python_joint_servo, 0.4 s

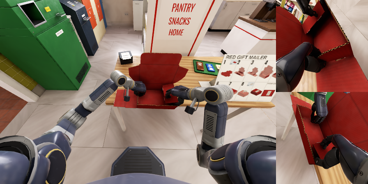R joints 60 26 -47 126 47 -102 -26, 401 -208 880, 12 -5 -99, 76 65 6, 45, tips 19 21 124, 23 86 125, 8 76 122, -10 40 66, -21 39 59. L joints 24 49 -65 91 58 -71 -36, 489 -10 818, 21 1 -98, -16 99 -2, 0, tips 14 -39 123, 20 -53 124, 4 -52 125, -12 -53 121, -28 -52 109. Torso joints 490. Base. Head 0 52. Camera 100 5 1345, 62 0 -79, 0 -100 0
right.servo_j([1.042, 0.460, -0.812, 2.194, 0.814, -1.776, -0.450])
right.gripper.move(0.045)
right.move_thumb(0.019, 0.021, 0.124)
right.move_index(0.023, 0.086, 0.125)
right.move_middle(0.008, 0.076, 0.122)
right.move_ring(-0.010, 0.040, 0.066)
right.move_little(-0.021, 0.039, 0.059)
left.servo_j([0.422, 0.857, -1.127, 1.582, 1.004, -1.248, -0.621])
left.gripper.move(0.000)
left.move_thumb(0.014, -0.039, 0.123)
left.move_index(0.020, -0.053, 0.124)
left.move_middle(0.004, -0.052, 0.125)
left.move_ring(-0.012, -0.053, 0.121)
left.move_little(-0.028, -0.052, 0.109)
torso.move(0.490)
base.move(0.000, 0.000, 0.000)
head.move(-0.002, 0.908)

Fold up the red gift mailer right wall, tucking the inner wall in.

right.servo_j([1.056, 0.512, -0.804, 2.014, 0.938, -1.731, -0.758])
right.gripper.move(0.043)
right.move_thumb(0.015, 0.019, 0.124)
right.move_index(0.023, 0.078, 0.125)
right.move_middle(0.006, 0.074, 0.125)
right.move_ring(-0.010, 0.041, 0.066)
right.move_little(-0.021, 0.040, 0.060)
left.servo_j([0.419, 0.856, -1.130, 1.559, 1.000, -1.246, -0.630])
left.move_thumb(0.016, -0.051, 0.120)
left.move_index(0.020, -0.047, 0.123)
left.move_middle(0.004, -0.046, 0.123)
left.move_ring(-0.012, -0.052, 0.121)
left.move_little(-0.028, -0.051, 0.109)
torso.move(0.488)
head.move(-0.004, 0.906)
